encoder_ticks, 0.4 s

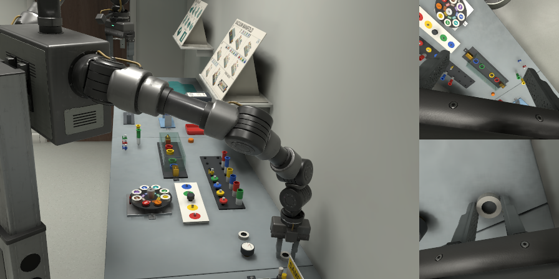R joints 74 61 -119 61 -47 12 -124, 445 -635 15, 1 0 -100, 66 -75 1, 34. L joints 138 12 -85 125 -69 45 -146, 313 52 503, 0 0 -100, 0 100 0, 110. Torso joints 886. Base. Camera -480 -1149 808, 67 63 -39, 70 -71 7
2885,2742,691,2746,1518,2184,641,34,3615,2184,1076,3471,1260,2563,386,110,886,0,0,2048

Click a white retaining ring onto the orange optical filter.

2969,2791,673,2864,1468,2134,701,1,3615,2184,1077,3474,1261,2563,389,110,887,0,0,2048
